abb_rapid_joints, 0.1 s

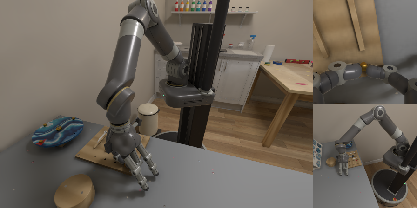R joints -31 41 31 93 -42 62 -81, 414 470 22, 0 0 -100, -70 71 0, 5, tips 0 -17 158, 30 111 167, 0 12 160, -30 111 167. Torso joints 649. Base. Camera 387 836 486, -20 -84 -50, -98 22 1
MoveAbsJ [-30.7,40.5,31.0,93.5,-41.5,62.1,-80.5], vmax, fine, tool0;
g_MoveTo 5.5;
Set_thumb [0.0,-17.0,158.0];
Set_index [30.3,110.8,167.1];
Set_middle [0.0,11.8,160.2];
Set_ring [-30.3,111.0,166.9];
Set_torso [648.9];
Set_base [0.0,0.0,0.0];

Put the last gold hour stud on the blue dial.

MoveAbsJ [-29.7,39.2,31.5,93.2,-41.2,63.7,-82.2], vmax, fine, tool0;
g_MoveTo 0.0;
Set_thumb [0.0,-14.0,156.2];
Set_index [30.3,110.9,167.0];
Set_middle [0.0,9.2,158.8];
Set_ring [-30.3,110.9,167.0];
Set_base [0.1,0.0,0.0];
